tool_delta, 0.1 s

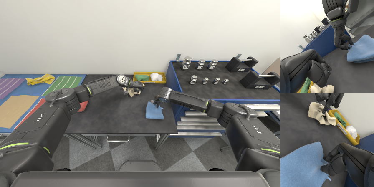R 127 606 388, 3 98 -21, -14 21 97, 2, tips 13 24 105, 20 38 104, 4 39 105, -8 34 48, -18 34 44. L 5 540 464, 23 97 7, -92 24 -30, 0, tips 18 -37 68, 14 -40 105, 6 -37 63, -9 -34 55, -19 -33 50. Base. Head 0 50. Camera 1446, 0 77 64, 100 0 0

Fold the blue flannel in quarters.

R500499499498500500498t501515496i498495498m500495498r499501499l500500500 L500500500t500500500i500500500m500500500r500500500l500500499 B500500500 E501500
